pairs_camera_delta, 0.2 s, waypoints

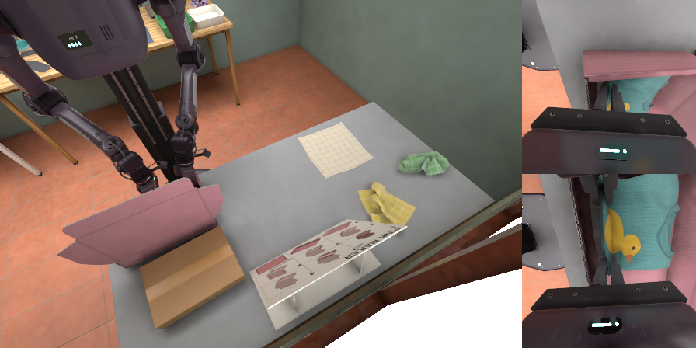R -392 101 964, 28 67 69, 43 56 -71, 7. L -298 57 986, -7 81 58, 43 55 -71, 7. Base. Camera 885, -4 -56 -83

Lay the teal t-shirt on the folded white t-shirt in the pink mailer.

R: position x=+1 y=+0 z=-2 rotation rx=+0.2 ry=-0.1 rz=+0.0 grip=+13 | L: position x=+1 y=+0 z=-2 rotation rx=+0.1 ry=+0.0 rz=+0.0 grip=+13 | base forward=+0 left=+0 turn_left=+0.0
